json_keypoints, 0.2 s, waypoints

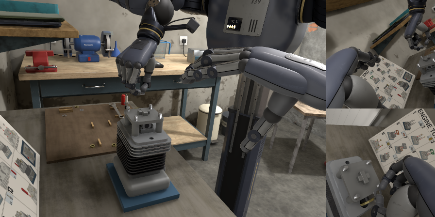R 485 -75 1091, 0 0 -100, 97 22 0, 3, tips 17 33 107, 19 57 108, 7 44 64, -10 42 57, -21 41 52. L 594 196 1166, 3 -65 -76, -3 76 -65, 96, tips 15 12 123, 21 -106 124, 4 -107 125, -13 -107 121, -28 -103 103. Base. Camera 895 335 1286, -72 -58 -36, -65 76 7
{"right": {"points": [484.8, -74.5, 1211.0, 474.1, -77.1, 1090.9, 496.4, -72.0, 1091.0], "thumb": [17.4, 32.9, 107.1], "index": [18.5, 57.3, 108.4], "middle": [6.5, 44.3, 64.4], "ring": [-10.2, 41.7, 57.3], "little": [-21.4, 41.2, 52.0]}, "left": {"points": [589.9, 273.6, 1258.0, 591.8, 240.4, 1128.9, 595.9, 152.0, 1203.9], "thumb": [15.3, 12.4, 122.9], "index": [21.3, -105.8, 124.2], "middle": [4.4, -106.6, 125.0], "ring": [-12.6, -106.9, 121.5], "little": [-27.9, -103.0, 103.0]}, "base": [0.0, 0.0, 0.000]}

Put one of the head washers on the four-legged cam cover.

{"right": {"points": [489.2, -33.5, 1209.8, 480.0, -36.2, 1089.8, 499.3, -30.9, 1089.9], "thumb": [17.5, 37.7, 104.9], "index": [19.4, 52.3, 106.0], "middle": [6.5, 44.3, 64.3], "ring": [-10.5, 41.9, 57.0], "little": [-20.8, 41.2, 52.0]}, "left": {"points": [590.1, 273.6, 1257.4, 591.9, 240.4, 1128.3, 596.0, 151.9, 1203.3], "thumb": [15.8, 11.6, 123.5], "index": [21.3, -106.0, 124.3], "middle": [3.9, -106.0, 125.4], "little": [-28.1, -104.7, 102.5]}}
